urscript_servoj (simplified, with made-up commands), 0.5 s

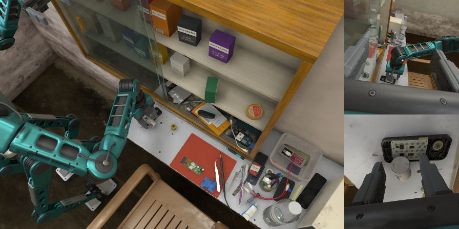R joints 26 51 -44 99 -138 92 -59, 405 -349 26, 1 -23 -97, 100 6 0, 52. L joints 36 18 -23 119 -91 63 -24, 402 -30 420, 9 -99 -7, -100 -9 3, 94. Torso joints 139. Camera 182 -783 960, 29 36 -89, 66 -75 -9
right: servoj([0.4520, 0.8822, -0.7740, 1.7269, -2.4054, 1.6097, -1.0319])
right: rq_move(114)
left: servoj([0.6360, 0.3207, -0.3962, 2.0808, -1.5886, 1.0969, -0.4229])
left: rq_move(0)
set_torso([0.139])

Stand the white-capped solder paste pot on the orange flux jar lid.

right: rq_move(206)
